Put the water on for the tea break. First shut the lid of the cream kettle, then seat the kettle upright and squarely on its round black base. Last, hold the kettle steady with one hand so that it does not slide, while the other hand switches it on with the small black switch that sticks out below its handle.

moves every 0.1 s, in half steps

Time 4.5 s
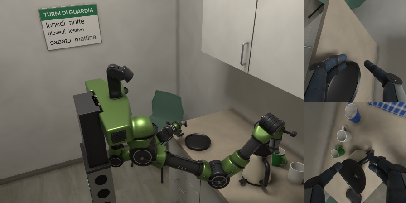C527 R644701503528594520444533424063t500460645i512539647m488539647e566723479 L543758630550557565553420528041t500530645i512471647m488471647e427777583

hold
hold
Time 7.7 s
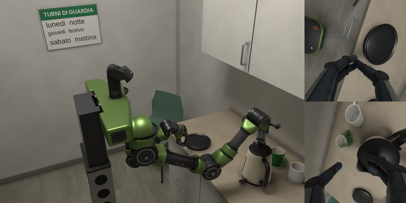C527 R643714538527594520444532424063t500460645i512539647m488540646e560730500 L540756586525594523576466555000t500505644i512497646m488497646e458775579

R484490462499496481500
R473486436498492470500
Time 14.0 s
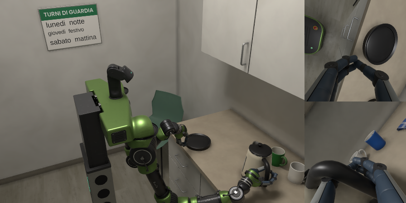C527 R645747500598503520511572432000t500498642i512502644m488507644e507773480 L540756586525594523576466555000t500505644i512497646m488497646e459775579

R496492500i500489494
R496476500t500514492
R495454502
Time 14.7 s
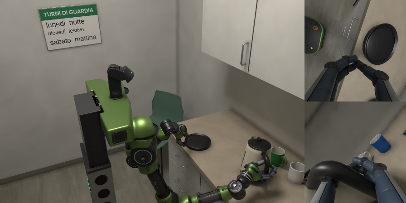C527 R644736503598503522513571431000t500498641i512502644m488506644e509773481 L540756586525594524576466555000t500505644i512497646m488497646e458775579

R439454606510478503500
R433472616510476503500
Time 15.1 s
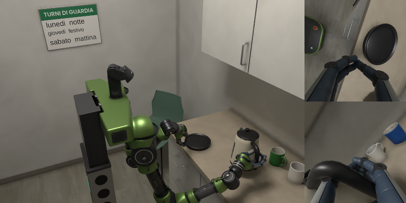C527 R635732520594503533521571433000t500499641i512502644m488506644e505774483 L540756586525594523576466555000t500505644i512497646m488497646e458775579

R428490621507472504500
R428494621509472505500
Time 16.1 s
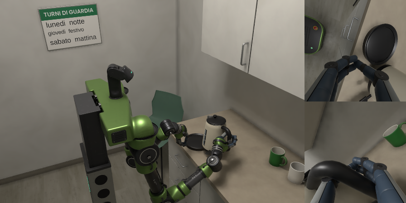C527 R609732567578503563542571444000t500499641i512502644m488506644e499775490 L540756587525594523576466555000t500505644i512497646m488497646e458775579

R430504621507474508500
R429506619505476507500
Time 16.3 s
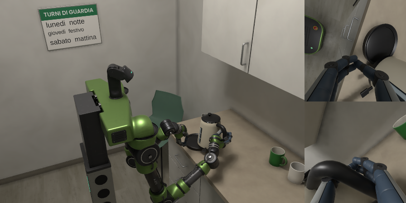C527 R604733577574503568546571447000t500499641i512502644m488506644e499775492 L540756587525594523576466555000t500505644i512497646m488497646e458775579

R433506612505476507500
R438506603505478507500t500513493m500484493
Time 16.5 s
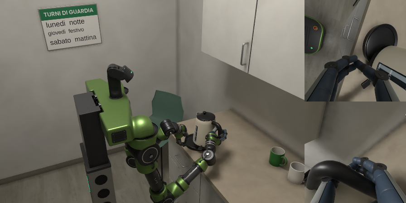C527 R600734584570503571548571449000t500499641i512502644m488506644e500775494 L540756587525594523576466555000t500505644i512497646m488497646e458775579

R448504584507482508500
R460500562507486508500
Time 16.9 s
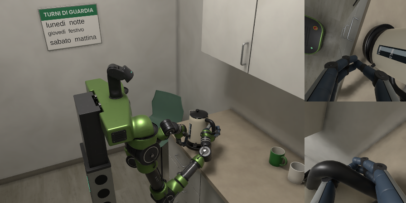C527 R592736598563503577553571454000t500498642i512502644m488506644e500774497 L540756587525594523576466555000t500505644i512497646m488497646e458775579

hold
R497494501505498512500
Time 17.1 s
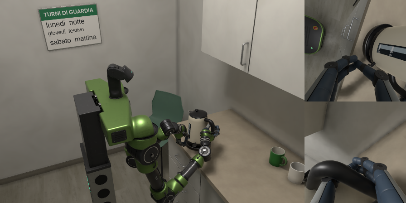C527 R591736598563503578554571454000t500498642i512502644m488506644e500774497 L540756587525594523576466555000t500505644i512497646m488497646e458775579

R496494500507498513500 L498498499
hold
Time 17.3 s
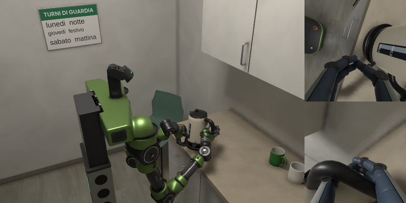C527 R591736599562503578553572455000t500498642i512502644m488506644e501774497 L540756587525594523576466555000t500505644i512497646m488497646e458775579

R496492498507500513500
R496494498507500513500
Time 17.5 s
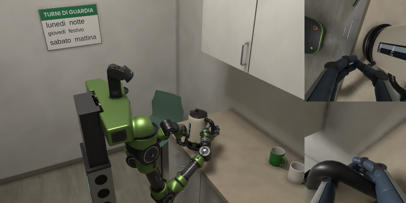C527 R591736599562503578553572455000t500498642i512502644m488506644e500774497 L540756587525594523576466555000t500505644i512497646m488497646e459775579

hold
hold
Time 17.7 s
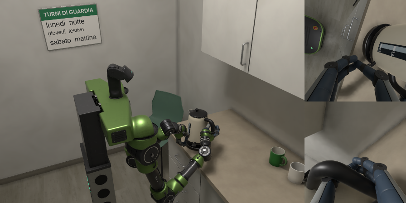C527 R591736599562503578552573456000t500498642i512502644m488506644e500774497 L540756587525594523576466555000t500505644i512497646m488497646e459775579

R502506501506500510500
R505516503
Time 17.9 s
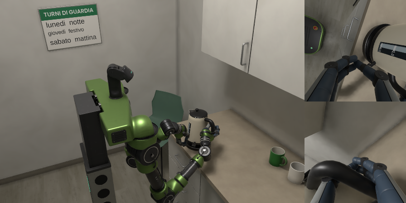C527 R591736599562503578552573456000t500498642i512502644m488506644e500774497 L540756587525594523576466555000t500505644i512497646m488497646e459775579

R505526503506500510500
R504526502
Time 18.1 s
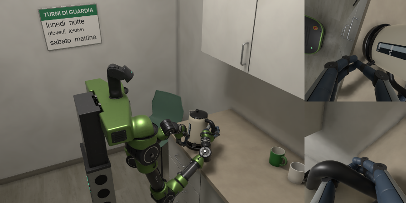C527 R592738599562503578551574456000t500498642i512502644m488506644e500774497 L540756587525594523576466555000t500505644i512497646m488497646e459775579

R502524501
R498524499500500500500t500510495i500491496m500488495
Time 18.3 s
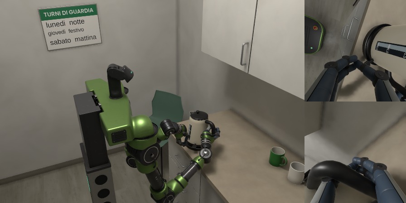C527 R592741599562503578551574456000t500498642i512502644m488506644e500774497 L540756587525594523576466555000t500505644i512497646m488497646e459775579

R496518498t500503499i500497499m500496499
R495512497t500499500i500501500m500501500
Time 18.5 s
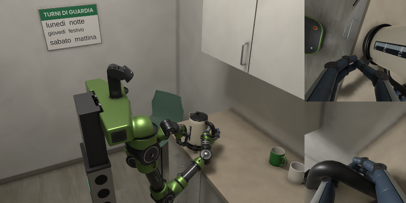C527 R592742599562503578553573456000t500498642i512502644m488506644e500774497 L540756587525594523576466555000t500505644i512497646m488497646e459775579

R495510497t500498500i500502500m500502500
R495510497t500497500i500503500m500503500
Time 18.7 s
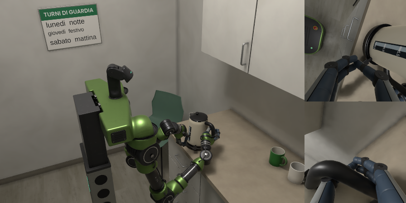C527 R592743599562502578553572456000t500496642i512504644m488508644e500774496 L540756587525594523576466555000t500505644i512497646m488497646e458775579

R495512497t500496500i500504500m500504500
R493512496t500487501i500512501m500512501
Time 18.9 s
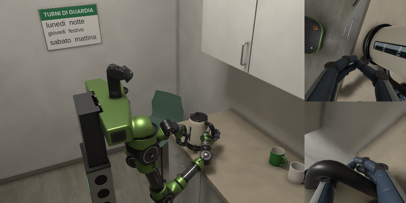C527 R592743599562503578553573456000t500495642i512505644m488509644e500774496 L540756587525594523576466555000t500505644i512497646m488497646e459775579

R493512496t500484503i500512502m500514502
R492510498t500485503i500510502m500515502
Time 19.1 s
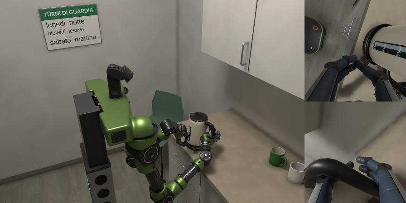C527 R592744599562503578552573456007t500488643i512511645m488515645e499774496 L540756587525594523576466555000t500505644i512497646m488497646e459775579

Rt500494502i500506501m500511502
Rm500504501
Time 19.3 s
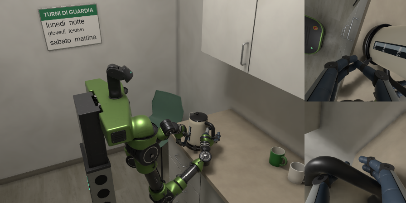C527 R591745599562503578551574456024t500479645i512517646m488524646e499775496 L540756587525594523576466555000t500505644i512497646m488497646e459775579

R498500499m500498500
Rt500504500i500496500m500496500
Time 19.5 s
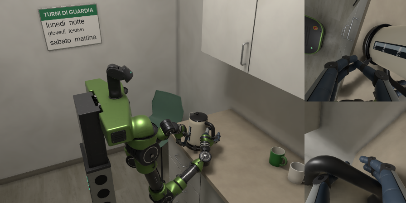C527 R591745599562503578551574456026t500479646i512519646m488526647e499775496 L540756587525594523576466555000t500505644i512497646m488497646e459775579

Rt500505500m500495500
Rt500505500m500495500
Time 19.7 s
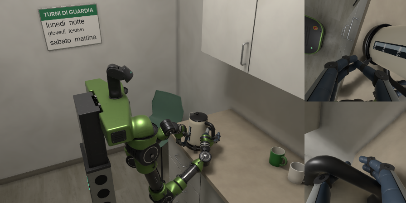C527 R591745599562504578551574456021t500482646i512516646m488524647e499775496 L540756587525594523576466555000t500505644i512497646m488497646e459775579

Rt500505500i500496500m500500499
Rt500505500i500496500m500501500
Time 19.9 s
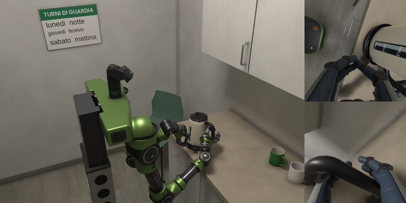C527 R591745598562504578551574456016t500484646i512514646m488522647e499775495 L540756587525594523576466555000t500505644i512497646m488497646e459775579

Rt500505500i500496500
Rt500505500i500496500
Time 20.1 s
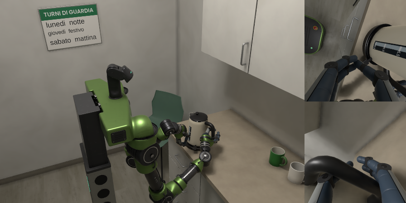C527 R591745598562503578551574456013t500488646i512512646m488523647e499775496 L540756587525594523576466555000t500505644i512497646m488497646e459775579

Rt500505500i500496500
Rt500505500i500496500
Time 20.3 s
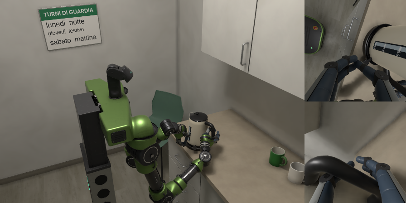C527 R591745598562503578551574456010t500490646i512510646m488523647e499775496 L540756587525594523576466555000t500505644i512497646m488497646e459775579

Rt500504500i500495500
Rt500501500i500498500m500499500
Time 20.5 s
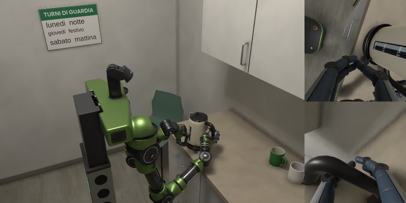C527 R591745599562504578551574456005t500493646i512507646m488524647e499775496 L540756587525594523576466555000t500505644i512497646m488497646e459775579

Rt500508496i500495498m500492498
Rt500516491i500489494m500485495
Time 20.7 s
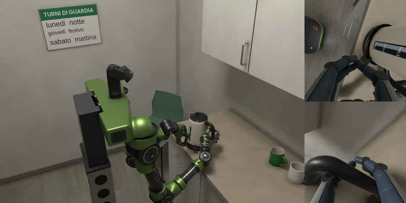C527 R591745599562504578551574456003t500494645i512506646m488523647e499775496 L540756587525594523576466555000t500505644i512497646m488497646e459775579

Rt500521487i500485491m500481493
hold
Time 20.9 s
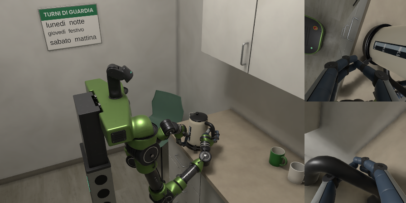C527 R591745599562504578551573456000t500499642i512504645m488516644e499775496 L540756587525594523576466555000t500505644i512497646m488497646e459775579

Rt500516491i500486493m500488497
Rm500491498
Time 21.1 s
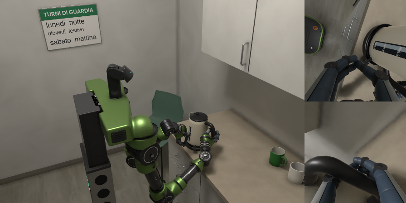C527 R591745599562504578552573455000t500501641i512503644m488513643e499775496 L540756587525594523576466555000t500505644i512497646m488497646e459775579

Rt500514492
hold
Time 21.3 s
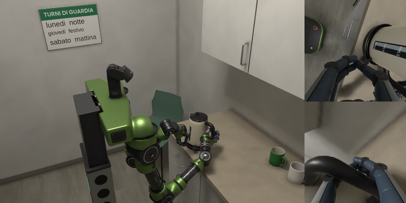C527 R591745599562504578552573455000t500501641i512503644m488513643e499775496 L540756587525594523576466555000t500505644i512497646m488497646e459775579

hold
hold
hold
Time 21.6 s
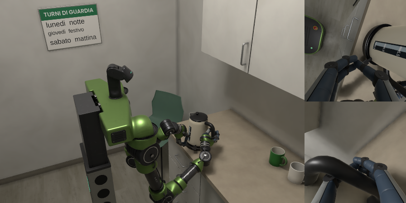C527 R591745599562504578552573455000t500501641i512503644m488513643e499775496 L540756587525594523576466555000t500505644i512497646m488497646e459775579

L518500505
L540500510
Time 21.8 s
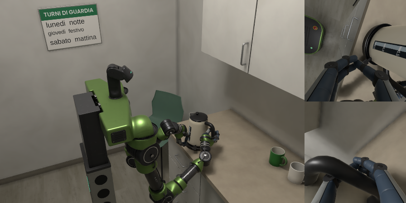C527 R591745599562504578552573455000t500501641i512503644m488513643e499775496 L541756587525594523576466555000t500505644i512497646m488497646e459775579

L567502515
L580506520
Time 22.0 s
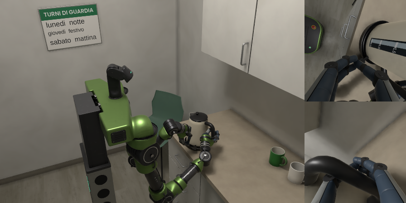C527 R591745599562504578552573455000t500501641i512503644m488513643e499775496 L546756588525594523576466555000t500505644i512497646m488497646e462775578

L570522517
L546538511
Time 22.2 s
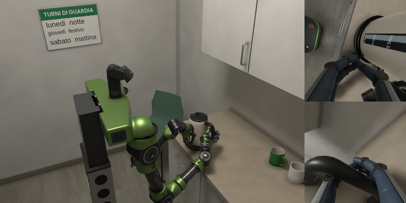C527 R591745599562504578552573455000t500501641i512503644m488513643e499775496 L552758590524594523576466555000t500505644i512497646m488497646e466773578

L522544505
L508544502
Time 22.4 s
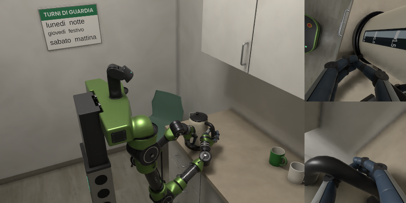C527 R591745599562504578552573455000t500501641i512503644m488513643e499775496 L554762590525594523576466555000t500505644i512497646m488497646e465774579

L502536501
L500530500
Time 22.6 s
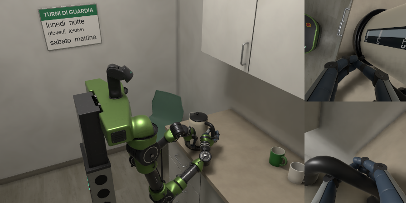C527 R591745599562504578552573455000t500501641i512503644m488513643e499775496 L554764590525594523576466555000t500505644i512497646m488497646e463774579

Rm500491497
L498508499i500501500m500501500
